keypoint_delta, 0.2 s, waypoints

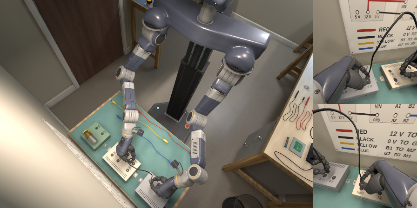R -57 901 168, 39 81 -44, -71 -3 -70, 2, tips 16 34 124, 16 56 126, 6 45 63, -10 42 56, -22 42 50. L 59 891 64, -50 80 32, 57 2 82, 2, tips 15 -34 124, 17 -56 126, 7 -45 63, -10 -43 56, -22 -42 51. Base. Camera 1819, 7 87 49, 100 -8 0

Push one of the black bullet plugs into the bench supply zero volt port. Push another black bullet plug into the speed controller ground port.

R493525498515487495524488500t501510497i502490496m500500500r499499501l501500500 L497516493493489513496489522t501490497i501511497m500500500r500500500l501500500
